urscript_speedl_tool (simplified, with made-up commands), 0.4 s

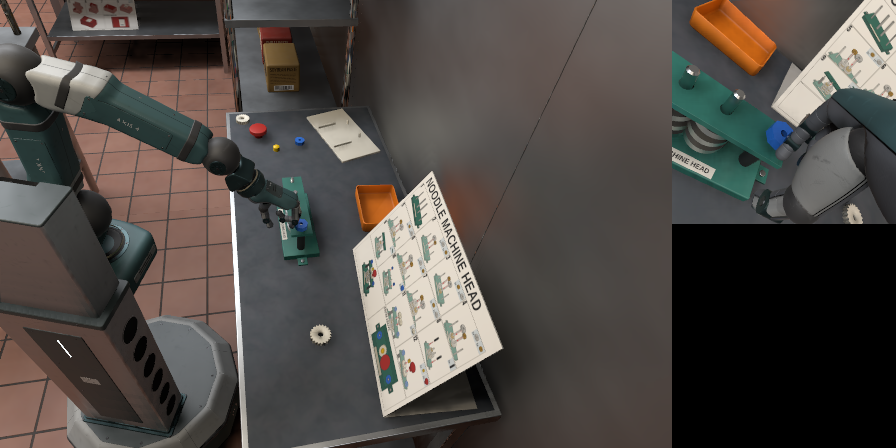R -73 773 706, 1 100 0, 100 -1 1, 22, tips 15 19 124, 15 69 125, 6 43 74. Base. Camera 883, 5 73 68, 100 -7 0

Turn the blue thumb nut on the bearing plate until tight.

speedl(in_tool([0.045, 0.015, -0.001, 0.00, 0.00, -0.10]), a=5)
rq_move(193)
set_thumb([0.000, 0.000, 0.000])
set_index([0.000, 0.008, 0.002])
set_middle([0.000, 0.000, 0.000])
set_base([0.000, 0.000, 0.000])
